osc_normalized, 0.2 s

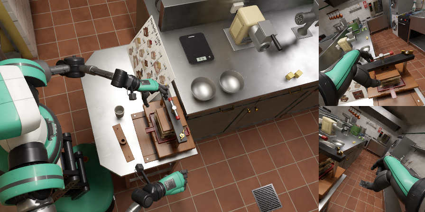R 519 -287 305, 41 20 -89, 91 0 42, 28, tips 15 17 124, 15 77 126, 7 43 74, -10 40 66, -21 39 60. L 528 50 330, 23 -33 -91, -97 -12 -20, 73, tips 15 -3 124, 24 -91 126, 6 -92 125, -10 -40 66, -21 -39 60. Base. Camera 287 -432 1424, 20 37 -90, 95 -30 9

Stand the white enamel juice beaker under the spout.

[0.000, 0.000, 0.000, 0.000, 0.000, 0.000, 0.41, 0.000, 0.000, 0.000, 0.000, 0.000, 0.000, 0.000, 0.000, 0.000, 0.000, 0.000, 0.000, 0.000, 0.000, 0.000, -0.157, 0.117, -0.082, -0.119, -0.076, 0.168, -0.42, 0.000, -0.023, 0.000, 0.000, 0.000, 0.000, 0.000, 0.006, 0.000, 0.000, 0.000, 0.000, 0.000, 0.000, 0.000, 0.000, 0.000, 0.000]
